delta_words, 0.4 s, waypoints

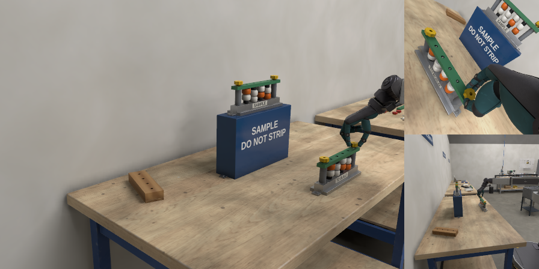R 541 406 1339, 0 100 -1, -95 0 32, 21, tips 14 30 121, 24 65 123, 7 67 122, -8 29 72, -17 31 63. Base. Camera 526, 0 27 96, 100 0 0

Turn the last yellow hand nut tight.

R left 2 up 1 tipaway 1 cw 46 close 16t503521492i498488497m499486495r500498494l501500495 B500500500
